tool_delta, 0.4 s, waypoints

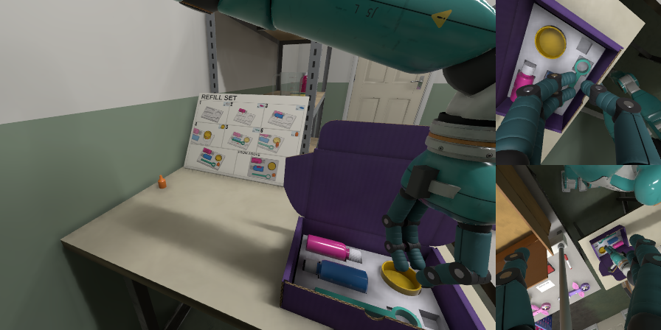R 220 -146 -144, -12 98 15, -69 -19 70, 126, tips 0 -75 146, 12 74 147, -12 74 147. L 210 214 176, 0 100 -5, 9 -5 -99, 5, tips 0 12 146, 12 -11 147, -12 -11 147. Base. Head 46 24. Camera 325, 0 40 92, 100 0 0

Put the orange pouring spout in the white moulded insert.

R500499500i500500500m500500500 L500500498500500500499t500500500i500501500m500500500 B500500500 E497500
